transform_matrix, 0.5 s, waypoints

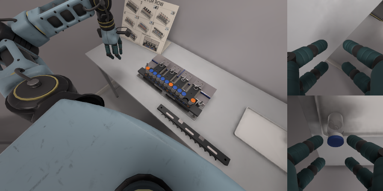R 515 -619 65, 46 -10 -88, 21 98 0, 31, tips 19 -24 131, 19 24 131, -19 23 131, -19 -23 131. L 386 367 195, 0 0 -100, -89 -46 0, 20, tips 19 18 131, 19 -18 131, -19 -18 131, -19 18 131. Base. Camera 106 31 550, 38 23 -90, 52 -86 0
right matrix: -0.864 0.208 0.459 0.515 0.184 0.978 -0.097 -0.619 -0.469 0.001 -0.883 0.065; gripper: 0.031; thumb: 0.019 -0.024 0.131; index: 0.019 0.024 0.131; middle: -0.019 0.023 0.131; ring: -0.019 -0.023 0.131
left matrix: 0.458 -0.889 0.002 0.386 -0.889 -0.458 0.000 0.367 0.001 -0.002 -1.000 0.195; gripper: 0.020; thumb: 0.019 0.018 0.131; index: 0.019 -0.018 0.131; middle: -0.019 -0.018 0.131; ring: -0.019 0.018 0.131
base: 0.000 0.000 0.000

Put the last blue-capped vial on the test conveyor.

right matrix: -0.864 0.208 0.458 0.515 0.183 0.978 -0.099 -0.619 -0.469 -0.001 -0.883 0.065; gripper: 0.016; thumb: 0.019 -0.015 0.131; index: 0.019 0.015 0.131; middle: -0.019 0.015 0.131; ring: -0.019 -0.016 0.131
left matrix: 0.458 -0.889 0.002 0.387 -0.889 -0.458 -0.002 0.367 0.002 -0.001 -1.000 0.195; index: 0.019 -0.018 0.132
base: 0.000 0.000 0.001
